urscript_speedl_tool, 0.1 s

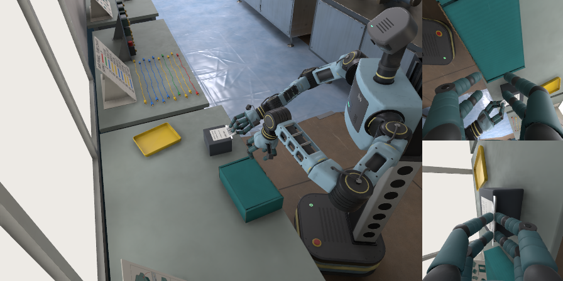R 47 951 1089, -88 41 -23, 40 91 10, 0, tips 18 -5 131, 19 8 131, -19 8 131, -19 -6 131. L 130 844 818, -21 95 24, -98 -21 -3, 35, tips 19 26 131, 19 -25 131, -19 -26 131, -19 25 131. Base. Camera 1820, -4 68 73, 100 6 0

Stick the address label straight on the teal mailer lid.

speedl(in_tool([0.000, -0.091, -0.001, 0.00, 0.00, 0.00]), a=5) # right
rq_move(255) # right
set_thumb([0.000, 0.000, 0.000]) # right
set_index([0.000, 0.000, 0.000]) # right
set_middle([0.000, 0.000, 0.000]) # right
set_ring([0.000, 0.000, 0.000]) # right
speedl(in_tool([0.000, 0.000, 0.000, 0.00, 0.00, 0.00]), a=5) # left
rq_move(175) # left
set_thumb([0.000, 0.000, 0.000]) # left
set_index([0.000, 0.000, 0.000]) # left
set_middle([0.000, 0.000, 0.000]) # left
set_ring([0.000, 0.000, 0.000]) # left
set_base([0.000, 0.000, 0.00])
